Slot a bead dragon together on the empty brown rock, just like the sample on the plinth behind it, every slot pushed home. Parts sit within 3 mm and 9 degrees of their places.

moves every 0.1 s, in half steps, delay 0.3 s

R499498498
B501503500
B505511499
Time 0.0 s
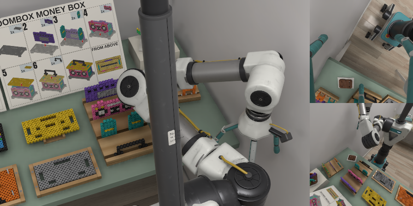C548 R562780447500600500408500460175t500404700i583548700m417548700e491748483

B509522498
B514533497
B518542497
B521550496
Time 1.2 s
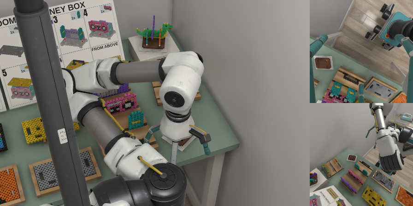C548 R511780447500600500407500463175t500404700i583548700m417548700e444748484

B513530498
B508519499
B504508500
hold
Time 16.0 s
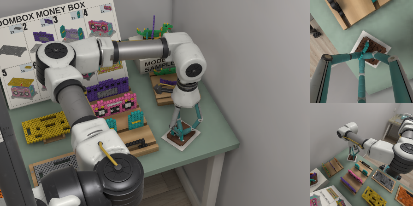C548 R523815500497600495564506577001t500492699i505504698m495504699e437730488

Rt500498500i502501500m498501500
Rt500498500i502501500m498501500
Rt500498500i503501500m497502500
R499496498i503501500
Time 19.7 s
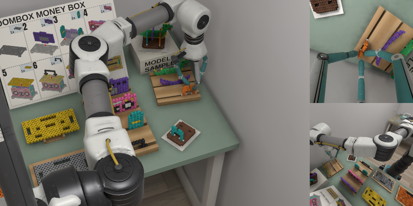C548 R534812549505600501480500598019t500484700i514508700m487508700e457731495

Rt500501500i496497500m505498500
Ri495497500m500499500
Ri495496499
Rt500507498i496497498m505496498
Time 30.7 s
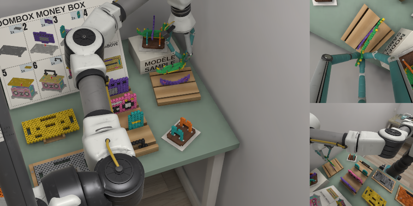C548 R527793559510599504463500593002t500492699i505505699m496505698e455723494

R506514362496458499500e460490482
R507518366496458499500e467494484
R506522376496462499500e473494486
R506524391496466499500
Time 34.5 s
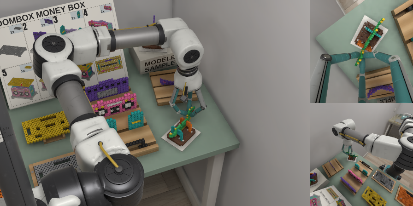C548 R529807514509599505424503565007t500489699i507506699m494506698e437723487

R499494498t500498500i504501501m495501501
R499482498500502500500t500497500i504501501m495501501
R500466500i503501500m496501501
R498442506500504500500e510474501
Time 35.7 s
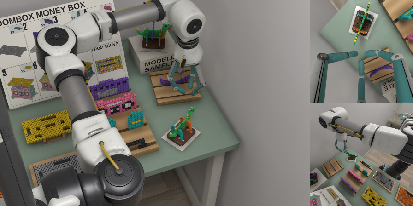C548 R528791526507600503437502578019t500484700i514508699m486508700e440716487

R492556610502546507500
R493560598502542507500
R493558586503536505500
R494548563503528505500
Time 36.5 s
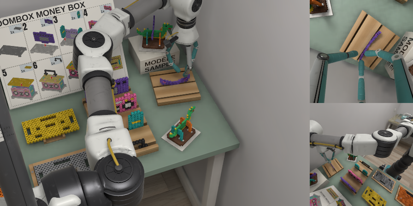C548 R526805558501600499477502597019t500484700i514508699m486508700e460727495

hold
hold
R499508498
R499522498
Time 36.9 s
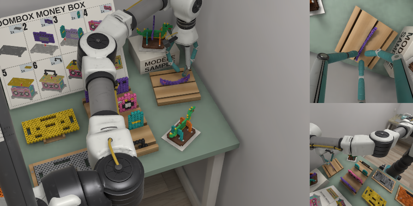C548 R526808561500600500481500598019t500484700i514508699m486508700e463729496

R499540498
R499550498e515528505
R499546498
R499534498t500503500i498499500m502498500
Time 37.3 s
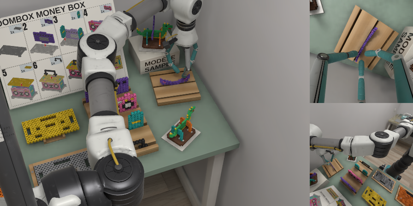C548 R526810561500600500481500598019t500484700i514508699m486508700e462730496

R499518498t500505500i496498500m504497500
R499510496t500505500m505497500
Rt500505500i496498500m505498500
Rt500505500i496498500m505498500
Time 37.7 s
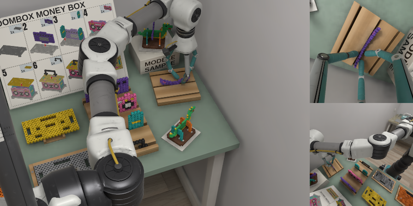C548 R526817561500600500481500598017t500486699i513508699m487507700e463733496

Rt500501500i497498500m505497500
Ri496497500m500499499
Ri496497500
Ri496497500
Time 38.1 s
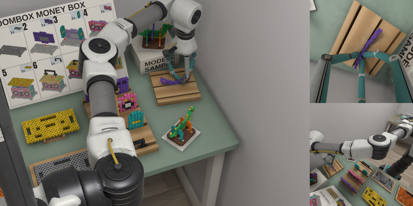C548 R526818561500600500481500598007t500491700i508506699m492505700e463734496

Rt500503499i499498499m501498500
Rt500507498i494496497m507495498
R499494498t500511496i490493495m512493496
R499486498t500512495i487491493m513492494
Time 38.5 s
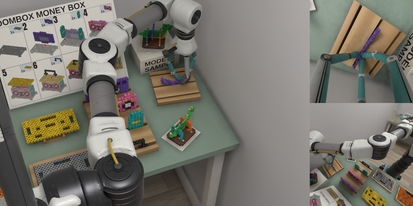C548 R526818561500600500481500598005t500489700i505504700m492505699e463734496

R499474498m513492494
R498456493500502500500t500511496i487491494
R500440487500504500500
R500424471500512500500
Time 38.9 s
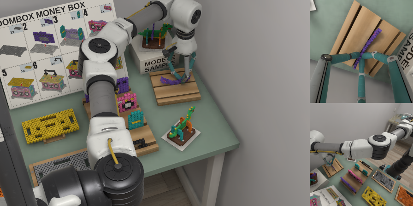C548 R526818561500600500481500598001t500491699i504504699m495504699e463734496

R500414450501522498500
R500414425501532498500e457450485
R500420404499540498500
R502434388499548498500
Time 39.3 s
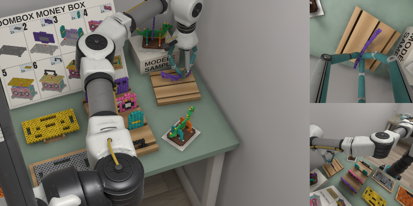C548 R526809558500600500484500599001t500491699i504504699m495504699e461730496

R503450380497552497500
R502462375497554497500
R501472373497554497500e457492483
R503482371497556497500e463496485
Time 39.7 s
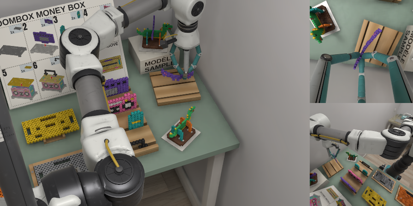C548 R527797544501600500506500600001t500491699i504504699m495504699e452722493

R503494371497556497500e469500486
R502506375494554498500e474508490
R502516384494550498500
R503528401496542499500
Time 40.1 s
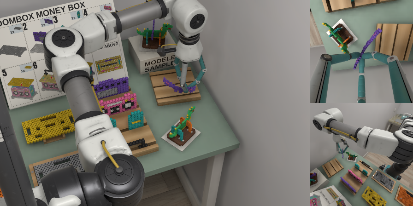C548 R527793525503600499535500594001t500491699i504504699m495504699e443720489

R503536421496534499500
R502538446498522499500
R500534466498514499500
R499524483
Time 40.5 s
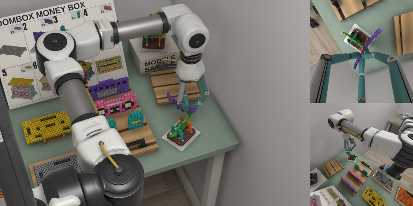C548 R528796507503600496558501581001t500491699i504504699m495504699e439721487

hold
hold
hold
hold
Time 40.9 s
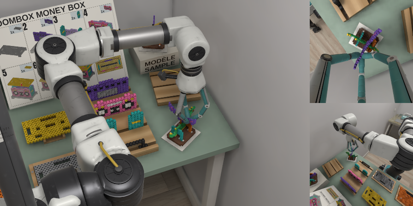C548 R528802502503600495565502576001t500491699i504504699m495504699e438725488

R501502496
R501508496
R501514496
R501518496
R499518498
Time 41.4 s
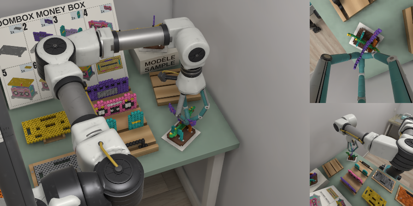C548 R528803502503600495565502576001t500491699i504504699m495504699e438725488

R499518498
R499514498
R499510498
hold
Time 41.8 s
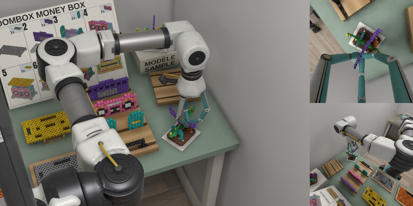C548 R528806502503600495565502576001t500491699i504504699m495504699e438727488

hold
hold
hold
R498502499495498496500
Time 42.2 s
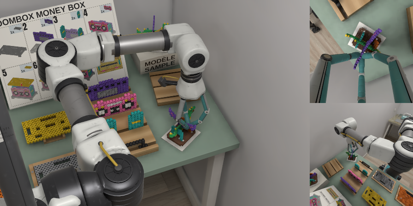C548 R528808502503600495565502576001t500491699i504504699m495504699e438728488

R496508501492498493500
R496512501492500493500
R496512499
R499508498
Rt500508497i491494496m509494496
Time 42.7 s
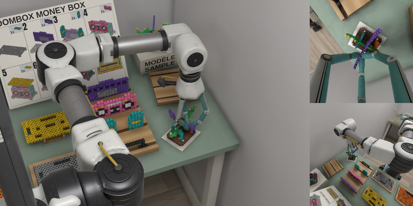C548 R528809502505600492564503577001t500491699i504504699m495504699e437730488

Rt500503499i497498499m503498499
Rt500499500i501500500m499500500
R499496498t500499500i501501500m499501500
Rt500498500i502501500m498501500
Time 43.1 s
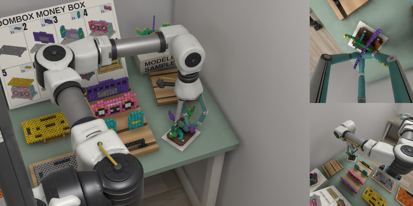C548 R528810502506599491565503576001t500491699i504504699m495504699e437732487

Rt500498500i502501500m498501500
Rt500497500i502501500m498501500
Rt500499500i503501500m497501500
Ri504501500m497501500
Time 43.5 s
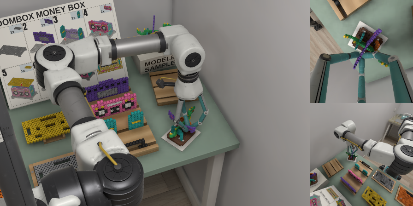C548 R528810502506599491565503576006t500488699i506505699m493505699e437732487

R499494498m497501500
R499482498e504488501
R499462498i501500500
R499436498
R499414496t500497500i503501500m497501500
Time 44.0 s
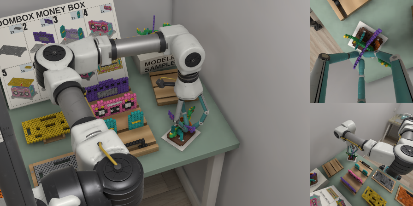C548 R528810502506599491565503576013t500487699i510507699m490507699e436732487

R499400498
R499396498t500497500i503502500
R499408498t500493500i506504500m494504500e506450495
R499426498t500492500i507504500m493504500e507462498
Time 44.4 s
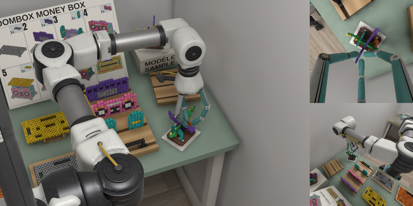C548 R528802502506599491565503576015t500486699i512507699m488507699e436727487

R499452496e508476500
Re508490502
hold
R501494498
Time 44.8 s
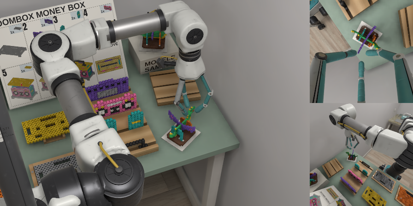C548 R528788502506599491565503576030t500478699i518511699m482511699e436719486

hold
hold
hold
hold
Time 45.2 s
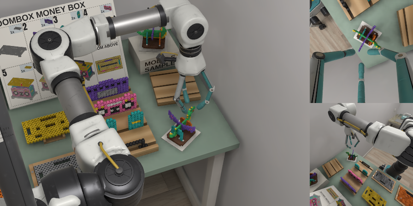C548 R528785502506599491565503576035t500476699i521512699m479512699e437718486

hold
hold
hold
hold
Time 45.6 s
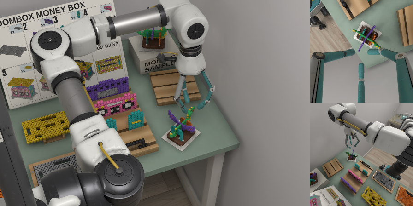C548 R528785502506599491565503576035t500476699i521512699m479512699e437718486

hold
hold
hold
hold
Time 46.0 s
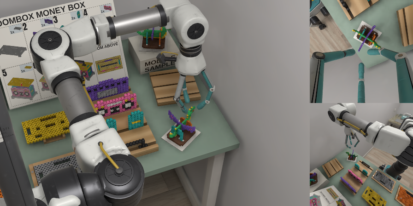C548 R528785502506599491565503576035t500476699i521512699m479512699e437718486

done
